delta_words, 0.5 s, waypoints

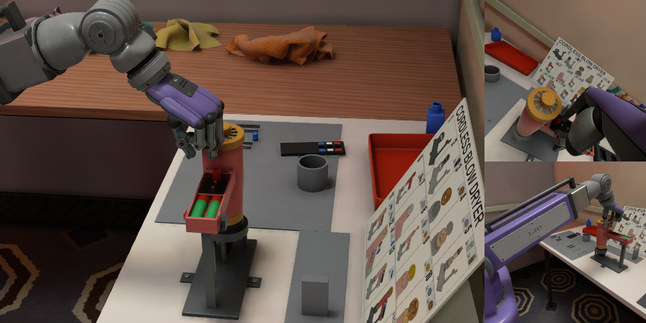R -81 571 1052, 1 100 7, 97 1 -26, 5, tips 15 31 122, 15 65 123, 6 36 87, -8 31 78, -18 32 71. Base. Camera 795, -2 49 87, 100 4 0

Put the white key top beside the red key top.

R right 6 up 28 away 12 open 1t500500500i500501500m500500500r500500500l500500500 B500500500
